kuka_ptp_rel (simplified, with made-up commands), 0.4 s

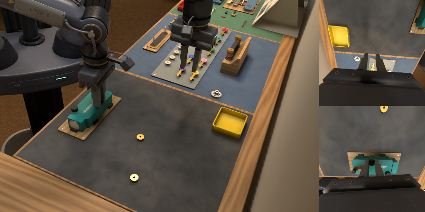R joints -26 58 28 79 -41 70 19, 430 126 57, 0 0 -100, 75 -67 0, 16. L joints 12 19 -2 87 -20 70 -56, 459 375 138, 0 0 -100, -74 -67 0, 23. Torso joints 477. Base. Camera 1118 -32 643, -68 34 -65, 39 92 7

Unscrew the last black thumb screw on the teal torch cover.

R: PTP_REL {A1 4.08, A2 2.51, A3 7.90, A4 -0.13, A5 -6.58, A6 3.46, A7 -44.64}
R: GRIP(9.2)
